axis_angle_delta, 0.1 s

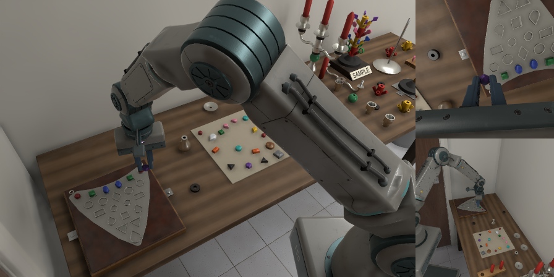R 511 -312 101, 0 0 -100, 97 24 0, 16. Base. Camera 381 229 746, -4 -70 -71, -100 3 2

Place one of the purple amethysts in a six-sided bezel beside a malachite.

position: 4.9 2.5 -0.5; rotation: 0.03 -0.04 -1.00 6.5; gripper: 0.0
base: 0.0 0.0 0.0
